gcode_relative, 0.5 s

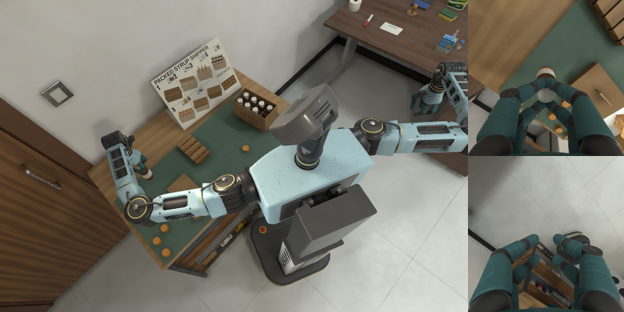R 189 -646 170, 0 0 -100, -95 32 0, 20, tips 19 -18 131, 19 18 131, -19 18 131, -19 -18 131. L 432 558 173, 1 1 -100, -37 -93 -1, 0, tips 19 5 131, 19 -7 131, -19 -6 131, -19 6 131. Base. Camera -213 237 1148, 47 -7 -88, -36 -93 -12

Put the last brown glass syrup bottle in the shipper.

T1 G91 G1 X0.2 Y-0.3 Z-0.2 A0.0 B0.0 C0.0 S20.2
T2 G91 G1 X11.7 Y-117.4 Z23.5 A0.4 B0.0 C-7.6 S0.5
T2 M100 (thumb) -0.7 -0.2 -1.0
